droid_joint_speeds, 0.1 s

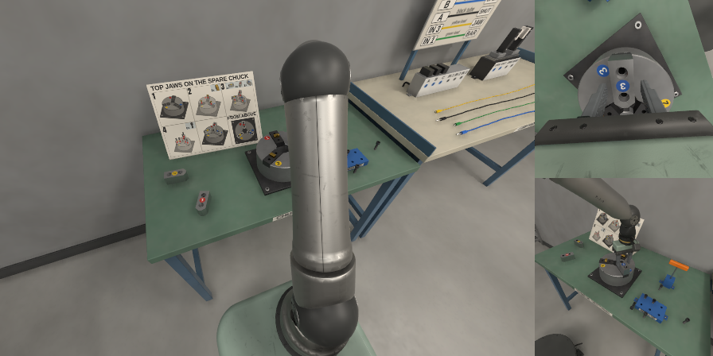R joints 9 33 -20 91 12 59 87, 552 -219 954, 1 0 -100, -87 49 0, 50. Torso joints 480. Camera 4 123 1487, 60 -23 -77, -36 -93 0

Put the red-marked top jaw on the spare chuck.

[-0.27, -0.34, 0.16, 0.35, -0.19, -0.07, -0.31, 0.55, 0.000]
